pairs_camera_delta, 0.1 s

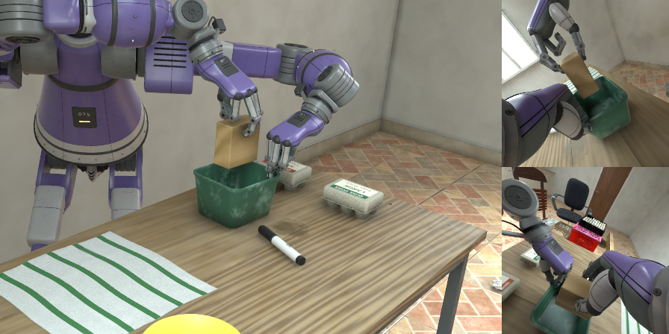R -22 -79 1356, 3 88 48, 76 30 -58, 34, tips 15 21 124, 24 70 125, 7 70 125, -10 43 56. L 44 14 1425, -27 92 28, 63 -5 77, 0, tips 15 -39 124, 17 -51 125, 7 -45 63, -10 -43 56. Camera 621, 8 -92 -37

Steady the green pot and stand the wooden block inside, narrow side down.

R: position x=+3 y=+5 z=+5 rotation rx=+0.2 ry=+0.5 rz=+0.0 grip=-15 thumb thumb_x=+2 thumb_y=+26 thumb_z=-7 index index_x=-2 index_y=-13 index_z=-4 middle middle_x=-1 middle_y=-14 middle_z=-5 ring ring_x=+0 ring_y=+0 ring_z=+0 | L: position x=+0 y=+2 z=+1 rotation rx=+0.1 ry=+0.0 rz=+0.0 grip=+1 thumb thumb_x=+3 thumb_y=-24 thumb_z=-10 index index_x=+5 index_y=+24 index_z=-12 middle middle_x=+0 middle_y=+0 middle_z=+0 ring ring_x=+0 ring_y=+0 ring_z=+0
